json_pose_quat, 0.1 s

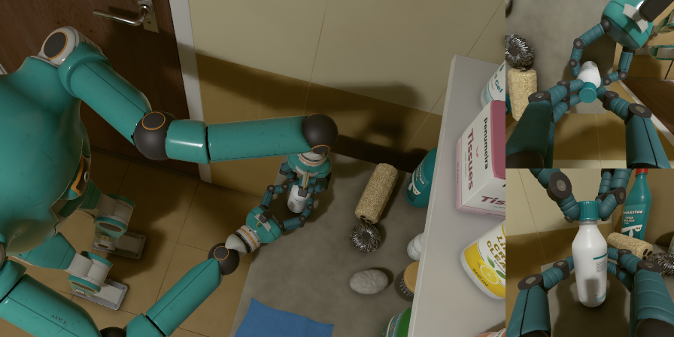R 643 142 65, 54 84 0, 84 -54 0, 38, tips 0 -27 144, 12 28 146, -12 28 146. L 643 144 136, -1 0 -100, -100 1 1, 16, tips 0 16 145, 12 -17 146, -12 -18 146. Camera 638 -329 1215, -9 40 -91, 96 28 2
{"right": {"position": [0.643, 0.142, 0.065], "rotation": [0.341, -0.619, -0.341, -0.620], "gripper": 0.038, "thumb": [0.000, -0.027, 0.144], "index": [0.012, 0.028, 0.146], "middle": [-0.012, 0.028, 0.146]}, "left": {"position": [0.643, 0.144, 0.136], "rotation": [0.004, 0.702, -0.712, -0.003], "gripper": 0.016, "thumb": [0.000, 0.016, 0.145], "index": [0.012, -0.017, 0.146], "middle": [-0.012, -0.018, 0.146]}}

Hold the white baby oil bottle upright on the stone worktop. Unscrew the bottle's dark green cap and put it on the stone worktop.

{"right": {"position": [0.643, 0.142, 0.064], "rotation": [0.344, -0.618, -0.338, -0.621], "gripper": 0.023, "thumb": [0.000, 0.002, 0.133], "index": [0.012, 0.002, 0.137], "middle": [-0.012, 0.003, 0.138]}, "left": {"position": [0.644, 0.143, 0.137], "rotation": [0.005, 0.856, -0.517, -0.002], "gripper": 0.002, "thumb": [0.000, -0.012, 0.129], "index": [0.012, 0.005, 0.136], "middle": [-0.012, 0.007, 0.136]}}
